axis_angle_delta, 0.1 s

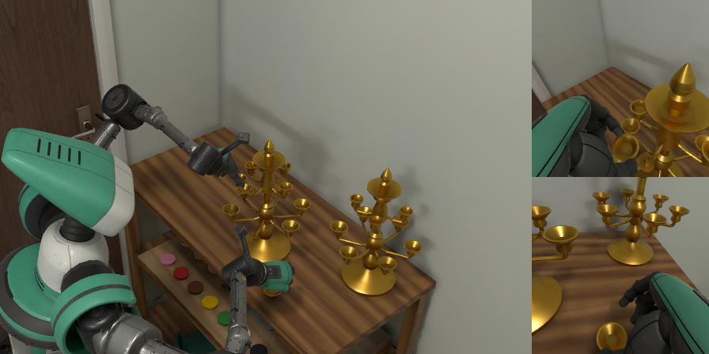R 540 -101 78, 16 48 -86, 96 -28 2, 38, tips 15 10 124, 15 83 125, 6 43 74, -10 40 66, -22 39 60. L 520 85 281, 51 -6 -86, -16 -99 -3, 19, tips 15 -24 125, 15 -70 125, 7 -45 64, -10 -43 57, -22 -41 52. Base. Camera -43 -1169 1336, 36 71 -61, 90 -43 4

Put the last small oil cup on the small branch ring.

right position: 0.0 0.1 0.0; rotation: -0.96 0.12 0.25 0.1; gripper: 3.9; thumb: 0.0 0.0 0.0; index: 0.0 0.0 0.0; middle: 0.0 0.0 -0.1; ring: 0.0 0.0 -0.1; little: 0.0 0.0 0.0
left position: 0.2 -0.4 0.2; rotation: -0.41 0.13 0.90 0.7; gripper: 0.4; thumb: 0.1 -0.8 -0.1; index: 0.1 0.7 -0.1; middle: 0.0 0.0 0.0; ring: 0.0 0.0 0.1; little: 0.0 0.0 0.0
base: 0.0 0.0 0.0
